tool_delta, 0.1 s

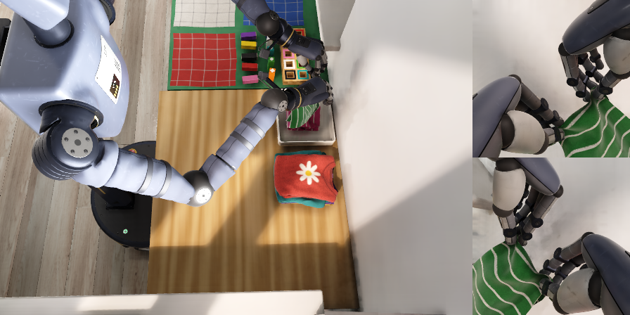R 263 1005 608, 43 89 15, 75 -45 49, 0, tips 19 46 121, 25 59 126, 4 56 125, -13 50 122, -27 52 109. L 262 999 687, 42 88 -24, -82 48 32, 0, tips 15 -38 126, 22 -51 126, 3 -48 126, -13 -46 122, -28 -49 109. Base. Camera 1985, 1 93 37, 100 -1 0

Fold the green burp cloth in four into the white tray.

R500501502499500500500t500522488i495480492m500492497r500500500l500500500 L499499502500500500500t503464482i497520491m502509495r500500500l500500500 B500500500
